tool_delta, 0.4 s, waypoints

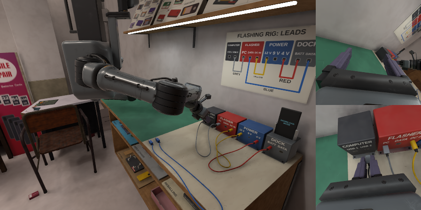R 276 423 839, 57 74 37, 54 0 -84, 15. L 68 374 1147, 99 7 -11, -6 -47 -88, 94. Base. Camera 478, -1 36 93, 100 3 0

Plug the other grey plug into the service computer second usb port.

R503500502500500500491 B500500500
